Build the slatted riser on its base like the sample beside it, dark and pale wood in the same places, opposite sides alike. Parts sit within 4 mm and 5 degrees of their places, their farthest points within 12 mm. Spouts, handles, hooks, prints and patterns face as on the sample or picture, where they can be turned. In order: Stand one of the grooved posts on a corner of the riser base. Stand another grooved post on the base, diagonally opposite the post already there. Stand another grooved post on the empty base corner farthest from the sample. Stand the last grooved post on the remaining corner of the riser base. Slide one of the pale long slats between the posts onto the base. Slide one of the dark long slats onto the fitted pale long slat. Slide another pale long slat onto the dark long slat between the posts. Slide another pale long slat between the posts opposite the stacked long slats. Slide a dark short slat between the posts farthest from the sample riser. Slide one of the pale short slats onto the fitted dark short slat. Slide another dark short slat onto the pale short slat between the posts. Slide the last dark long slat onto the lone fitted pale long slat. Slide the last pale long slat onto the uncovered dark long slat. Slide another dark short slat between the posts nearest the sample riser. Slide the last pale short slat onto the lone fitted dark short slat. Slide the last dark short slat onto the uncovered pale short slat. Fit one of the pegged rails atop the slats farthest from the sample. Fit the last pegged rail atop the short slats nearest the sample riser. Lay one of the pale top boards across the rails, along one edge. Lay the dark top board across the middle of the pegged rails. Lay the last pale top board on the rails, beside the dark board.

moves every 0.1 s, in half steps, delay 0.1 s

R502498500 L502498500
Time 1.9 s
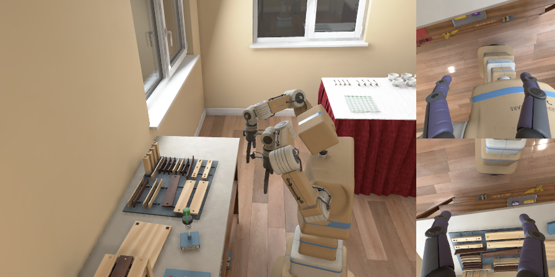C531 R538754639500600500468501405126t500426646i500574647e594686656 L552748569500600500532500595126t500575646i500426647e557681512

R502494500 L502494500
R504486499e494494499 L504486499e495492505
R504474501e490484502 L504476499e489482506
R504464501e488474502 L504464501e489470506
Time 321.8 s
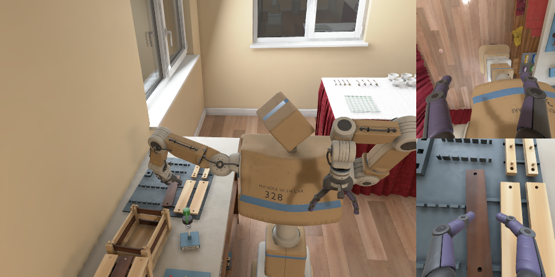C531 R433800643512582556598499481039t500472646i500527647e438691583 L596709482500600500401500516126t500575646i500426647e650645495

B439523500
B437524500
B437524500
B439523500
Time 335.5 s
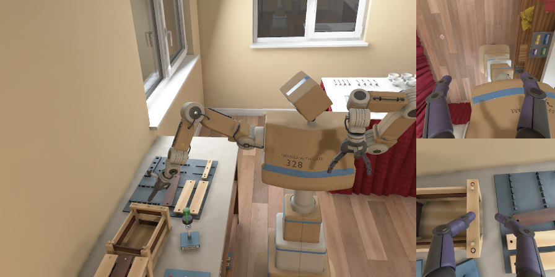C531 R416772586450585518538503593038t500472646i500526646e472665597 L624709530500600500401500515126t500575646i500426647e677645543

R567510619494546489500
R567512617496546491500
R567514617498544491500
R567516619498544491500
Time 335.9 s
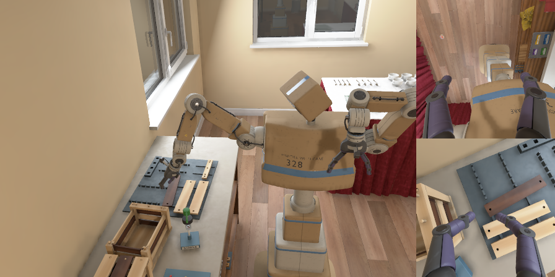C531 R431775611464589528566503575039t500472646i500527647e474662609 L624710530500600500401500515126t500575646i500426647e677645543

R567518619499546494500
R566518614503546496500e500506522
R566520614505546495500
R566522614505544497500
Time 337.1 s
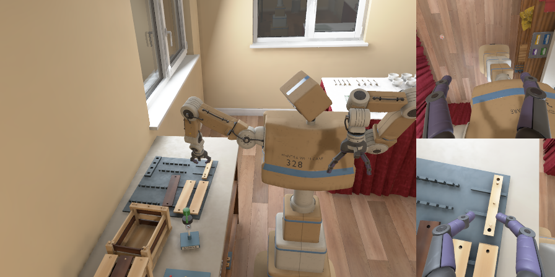C531 R472795682507584554599499489039t500472646i500527647e465685626 L624709530500600500401500515126t500575646i500426647e677645543

R521540537506512503500
R509530516
R505520505e487536483
R504510501e489526482
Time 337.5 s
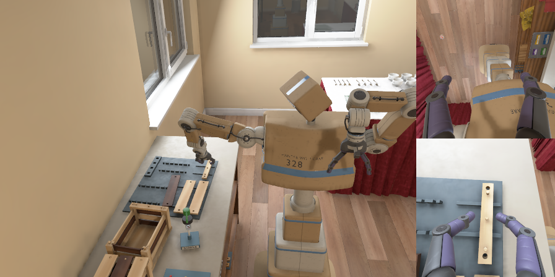C531 R475803689510582556598501481039t500472646i500527647e462696624 L624709530500600500401500515126t500575646i500426647e677645543

R502504500
R502500500
hold
R502498500
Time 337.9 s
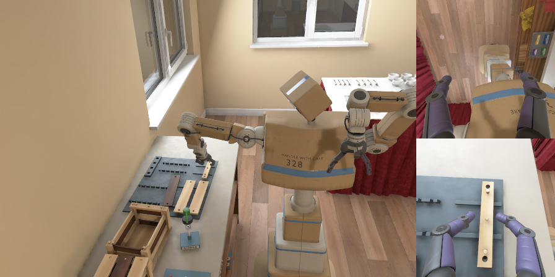C531 R476804689510582556598500482039t500472646i500527647e461697623 L624710530500600500401500515126t500575646i500426647e677645543

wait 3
R502498500
hold
hold
R504514499500502498500
R507530497500504498500e490546480
R505534497e490552478
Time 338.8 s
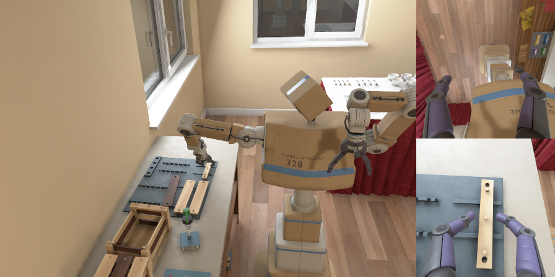C531 R476808689512582556598500480039t500472646i500527647e460702621 L624710530500600500401500515126t500575646i500426647e677645543

R504528499e495546483
R502520500500500500500
R502510502
R502504500
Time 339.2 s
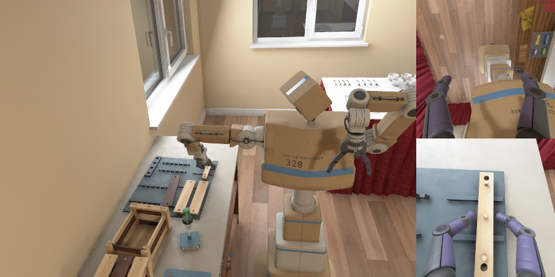C531 R476812689512582556598499480039t500472646i500527647e459708618 L624710530500600500401500515126t500575646i500426647e677645543

hold
hold
Rt500507500i500494500
Rt500513500i500488500
Rt500513500i500488500
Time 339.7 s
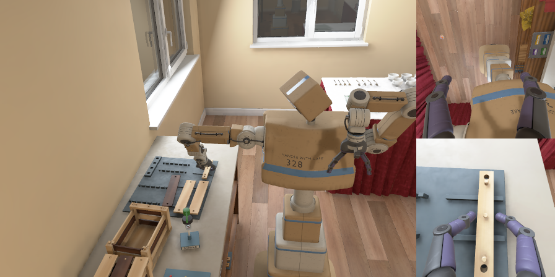C531 R476813689512582556598499480028t500478647i500523647e459709618 L624710530500600500401500515126t500575646i500426647e677645543

Rt500503499i500496499
Rt500512494i500480491
Rt500523488i500465481
R502496502t500529485i500459476
R504490503i500461477
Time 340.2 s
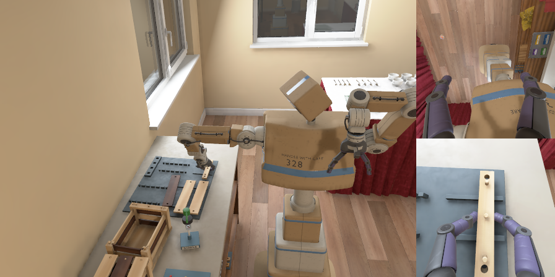C531 R476813689512582556598499480024t500480646i500520646e459709618 L624710530500600500401500515126t500575646i500426647e677645543

R504482501t500529485i500459477
R502474500
R502472500500498500500e500474498
R502476502e499482494
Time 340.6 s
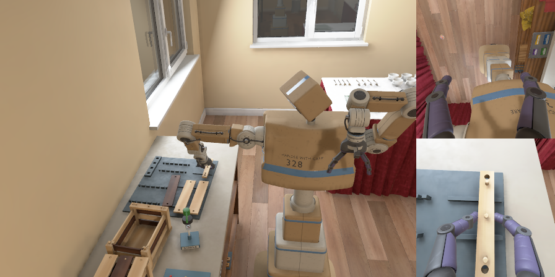C531 R476810689512582556598499480023t500481645i500520646e460705619 L624710530500600500401500515126t500575646i500426647e677645543

R502482502e500490498
Re500494498
R502494500
hold
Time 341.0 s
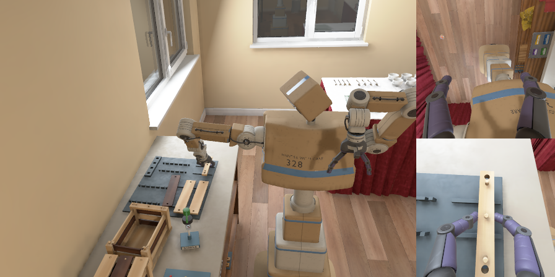C531 R476806689512582556598499481023t500481645i500520646e460702618 L624710530500600500401500515126t500575646i500426647e677645543

hold
R502476498500502500500
R499452494500504500500e503454493
R490430480500512502500e509426485
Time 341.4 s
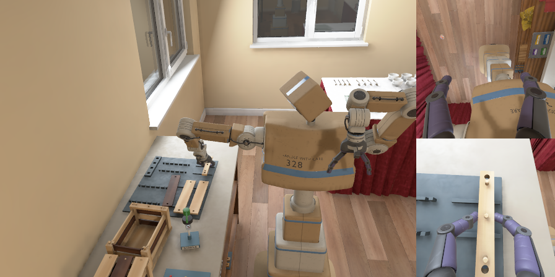C531 R476803688512582556598499480023t500481645i500520646e460697618 L624709530500600500401500515126t500575646i500426647e677645543

R481416464500520500500e518408483
R471410439498532500500e527398475
R462410421498542500500e530408469
R454416410500548500500
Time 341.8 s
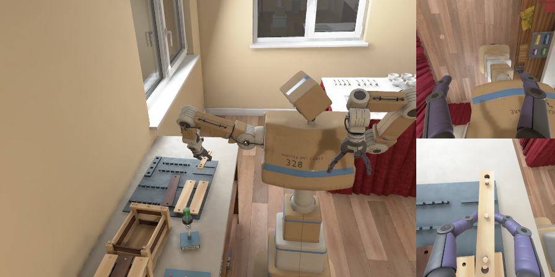C531 R471786678521582553593500463023t500481645i500520646e465677612 L624710530500600500401500515126t500575646i500426647e677645543

R451424405500552498500
R450434401500554498500
R449438396498556500500
R447444396498558500500
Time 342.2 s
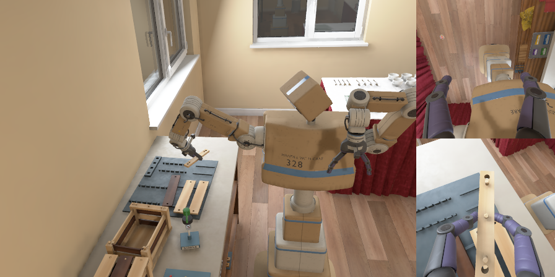C531 R461771657540582542573500432023t500481645i500520646e469669606 L624710530500600500401500515126t500575646i500426647e677645543

R445448392498560500500
R445454392498560500500
R446456390498560498500
R446462388498560498500
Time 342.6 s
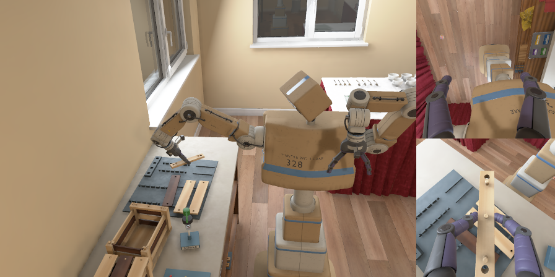C531 R449760634553582522539500408023t500481645i500520646e467672602 L624710530500600500401500515126t500575646i500426647e677645543

R446466388498562500500
R451472397498558500500
R455478406498554500500
R466488424498544500500
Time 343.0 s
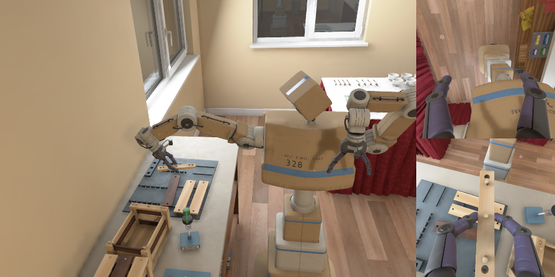C531 R438754610558581499498500400023t500481645i500520646e463681599 L624710530500600500401500515126t500575646i500426647e678645543

R474498442498536500500
R484506464498524500500
R492508480498514500500
R497504493
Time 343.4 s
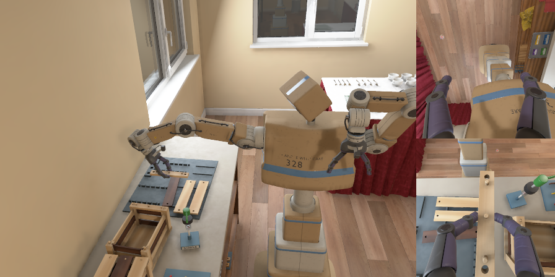C531 R432754598557581486476500403023t500481645i500520646e461687598 L624709530500600500401500515126t500575646i500426647e678645543

R502500500498502502500
hold
hold
hold
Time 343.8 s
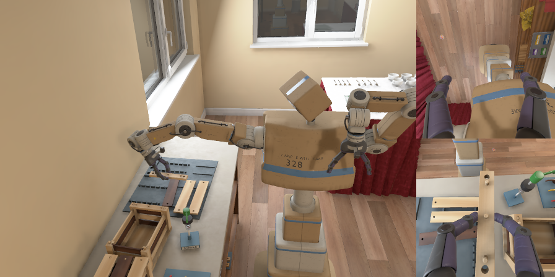C531 R432755598556581484475499403023t500481645i500520646e460687599 L624710530500600500401500515126t500575646i500426647e678645543

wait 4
B501500500
B506498500
B513496500
R502498498 B520494500
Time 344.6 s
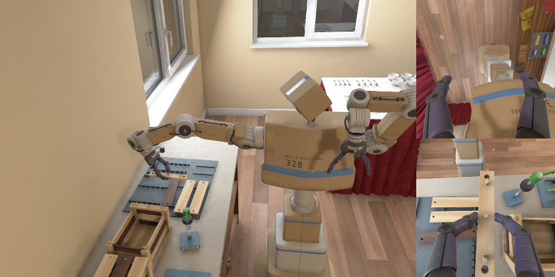C531 R431755596556581484475499403023t500481645i500520646e459687596 L623709528500600500401500515126t500575646i500426647e676645541

B526492500
B532490500
B537489500
B541488500
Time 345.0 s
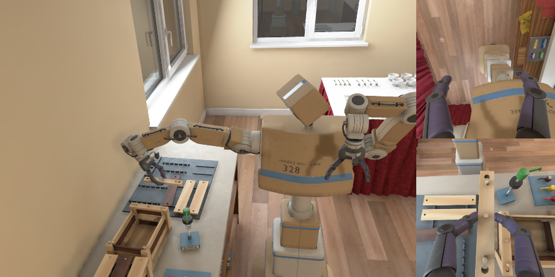C531 R425755583556581484475499403023t500481645i500520646e453687584 L617710515500600500401500515126t500575646i500426647e670645528

B545487500
B547486500
B550485500
B549485500
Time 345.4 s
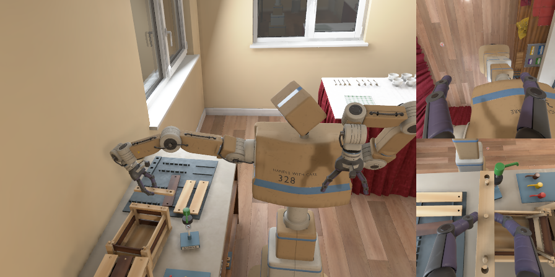C531 R416755564556581484475499403023t500481645i500520646e444687565 L608710496500600500401500515126t500575646i500426647e661645509

B549485500
B549485500
B546486501
B544487501
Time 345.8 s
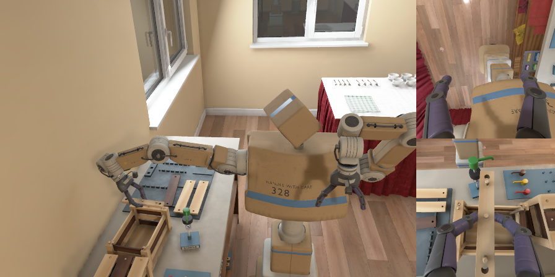C531 R406755544556581484475499403023t500481645i500520646e435687546 L598709477500600500401500515126t500575646i500426647e652645490

B539489500
B534490500
B528492500
B523493500
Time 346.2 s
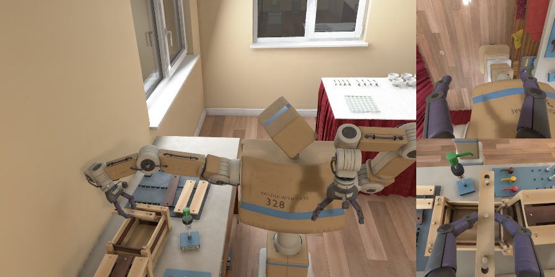C531 R400755530556581485475499403023t500481645i500520646e428687532 L592709463500600500401500515126t500575646i500426647e646645476

R506496503 B517495500
B509497500
hold
Rt500528486i500458476
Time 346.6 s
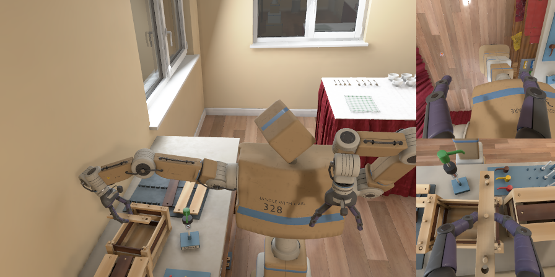C531 R397755526556581485475499403023t500481645i500520646e426687527 L589710458500600501401500515126t500575646i500426647e644645472

hold
hold
hold
R500514500
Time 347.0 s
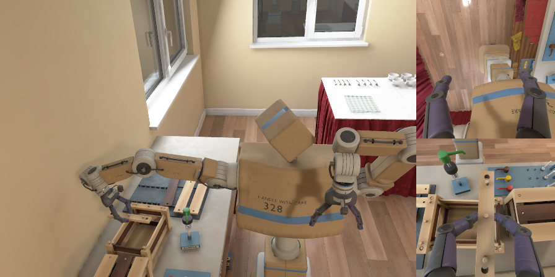C531 R398755526556581485475499403023t500481645i500520646e426687527 L590710458500600500401500515126t500575646i500426647e643645472

R498534502
R496554501
R494564501500498500500
R496562501 L504498503
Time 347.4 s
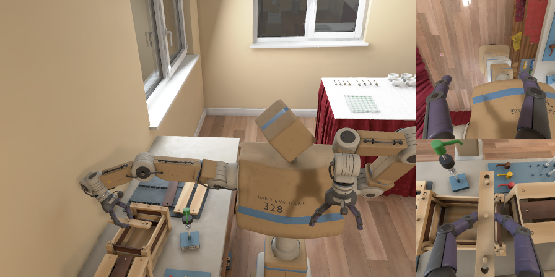C531 R396766526557581485476499403023t500481645i500520646e424695528 L590709458500600500401500515126t500575646i500426647e643645472

R498552500
R500536500
R504524503
R504514503
